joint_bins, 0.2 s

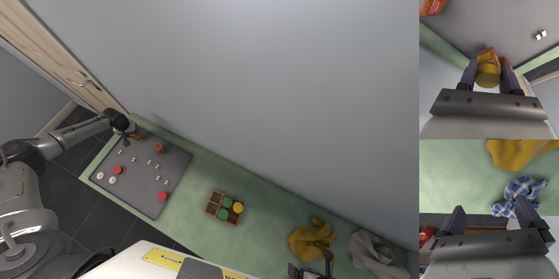R joints -6 91 -82 136 2 -45 88, 50 -400 169, 0 0 -100, 0 -100 0, 94. L joints 36 64 -69 78 72 -58 -140, 428 513 112, 0 0 -100, -42 91 0, 46. Torso joints 580. Base. Head 15 69. Camera 214 14 883, 35 9 -93, 26 -97 0

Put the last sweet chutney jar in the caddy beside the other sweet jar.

128 129 128 128 128 129 128 255 133 141 132 153 128 116 139 98 128 128 128 128 128 128
